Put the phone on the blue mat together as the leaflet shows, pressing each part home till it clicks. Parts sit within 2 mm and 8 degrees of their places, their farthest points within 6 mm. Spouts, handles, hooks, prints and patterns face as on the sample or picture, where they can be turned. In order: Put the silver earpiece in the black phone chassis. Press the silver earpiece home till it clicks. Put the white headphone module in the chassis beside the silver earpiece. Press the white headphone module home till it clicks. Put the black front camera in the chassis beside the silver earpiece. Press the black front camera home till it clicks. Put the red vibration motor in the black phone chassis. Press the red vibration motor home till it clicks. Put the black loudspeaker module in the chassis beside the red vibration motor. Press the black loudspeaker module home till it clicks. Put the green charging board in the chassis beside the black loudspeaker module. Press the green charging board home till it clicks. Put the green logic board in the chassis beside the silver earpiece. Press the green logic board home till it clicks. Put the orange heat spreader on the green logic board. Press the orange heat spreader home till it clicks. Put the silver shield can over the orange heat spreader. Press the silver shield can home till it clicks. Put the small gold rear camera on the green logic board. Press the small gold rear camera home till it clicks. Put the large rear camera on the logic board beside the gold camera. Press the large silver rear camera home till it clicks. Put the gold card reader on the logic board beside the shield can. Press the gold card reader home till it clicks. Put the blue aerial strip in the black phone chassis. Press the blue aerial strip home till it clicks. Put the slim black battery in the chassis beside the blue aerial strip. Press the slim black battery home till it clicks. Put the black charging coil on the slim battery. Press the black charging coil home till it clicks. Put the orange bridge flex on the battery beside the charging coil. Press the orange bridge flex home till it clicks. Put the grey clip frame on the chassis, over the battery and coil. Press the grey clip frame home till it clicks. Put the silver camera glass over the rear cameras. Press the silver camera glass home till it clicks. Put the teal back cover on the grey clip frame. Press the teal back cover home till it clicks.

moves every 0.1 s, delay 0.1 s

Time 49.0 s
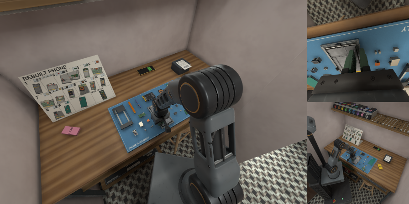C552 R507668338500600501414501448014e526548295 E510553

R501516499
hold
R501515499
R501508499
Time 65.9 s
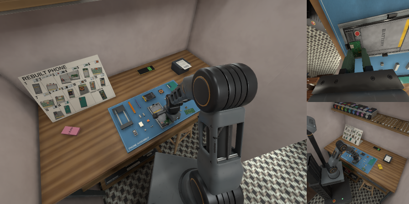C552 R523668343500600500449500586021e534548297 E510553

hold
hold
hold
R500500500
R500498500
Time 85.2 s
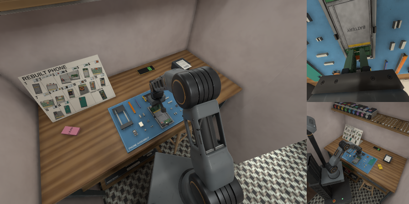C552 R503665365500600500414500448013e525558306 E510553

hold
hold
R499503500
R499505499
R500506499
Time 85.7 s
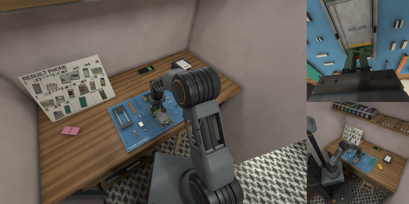C552 R502665365500600500414500448013e524558307 E510553

R500505500
R500503500
R500502500
hold
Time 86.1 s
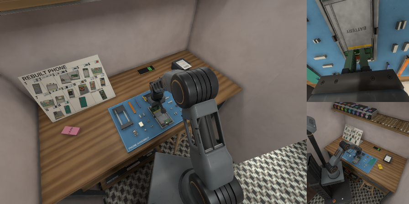C552 R502667365500600500414500448013e524559307 E510553

hold
R500501500500500500510
R500501500500500500505
R500500500
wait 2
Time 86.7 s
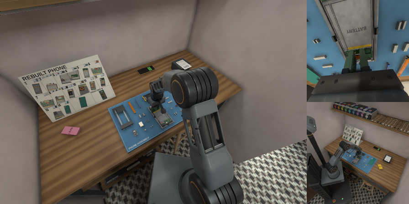C552 R502667365500600500414500448019e524559307 E510553

hold
R500499500
R500497500
R500496500
hold
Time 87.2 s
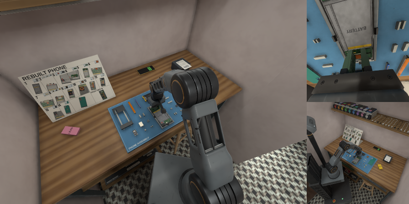C552 R502666365500600500414500448018e524559307 E510553

hold
hold
R500500500500500500482
hold
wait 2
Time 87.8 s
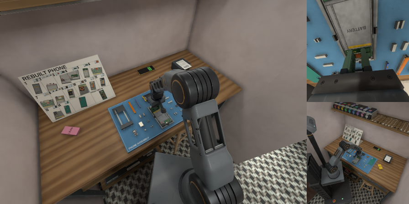C552 R502666365500600500414500448006e524559307 E510553

hold
hold
hold
R501502500
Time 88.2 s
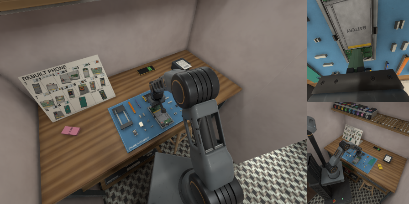C552 R502666365500600500414500448000e524559307 E510553

R501504500
R501505500
R500505500
R500507500
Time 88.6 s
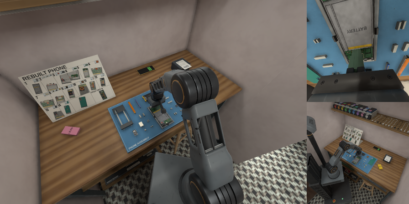C552 R502667365500600501414500448000e524559308 E510553

R500509499
R500511499
R500513499499500499500
R501515499
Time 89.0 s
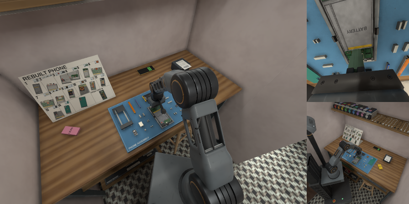C552 R502667366500600501414501448000e524559308 E510553

R501516499
R501517499
R500512499
R500505500
R500501500
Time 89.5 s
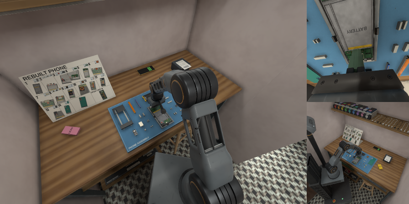C552 R502667365500600501414500448000e524559308 E510553

R500500500
hold
hold
R500495500500500500540
R500490499500499500540
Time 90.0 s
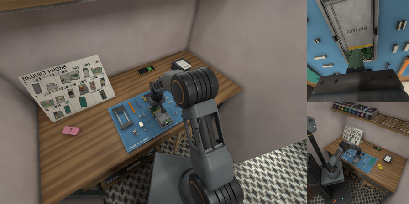C552 R503667365500600500414500448000e524559307 E510553

R497488496500494500540
R493489492500488500540
R488489486500477500534
R484490479500468500500
